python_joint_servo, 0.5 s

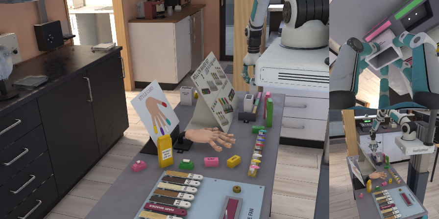R joints 62 61 84 -2 35 -66, 334 -523 120, -2 0 -100, 99 10 -2, 34, tips 0 -26 146, 38 -13 146, 14 20 145, -14 20 145, -36 -12 146. Torso joints 901. Base. Camera -51 1180 725, 43 -81 -40, -89 -45 -6
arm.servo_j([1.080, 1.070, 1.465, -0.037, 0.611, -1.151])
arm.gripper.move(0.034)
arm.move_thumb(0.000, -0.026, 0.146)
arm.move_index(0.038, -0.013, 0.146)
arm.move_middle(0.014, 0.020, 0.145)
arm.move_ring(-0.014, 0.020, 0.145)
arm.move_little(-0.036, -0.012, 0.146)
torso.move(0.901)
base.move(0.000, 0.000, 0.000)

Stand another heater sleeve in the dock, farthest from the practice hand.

arm.servo_j([1.080, 1.124, 1.431, -0.037, 0.589, -1.151])
arm.gripper.move(0.019)
arm.move_thumb(0.000, -0.008, 0.137)
arm.move_index(0.015, -0.009, 0.138)
arm.move_middle(0.011, 0.004, 0.138)
arm.move_ring(-0.013, 0.004, 0.138)
arm.move_little(-0.012, -0.008, 0.137)
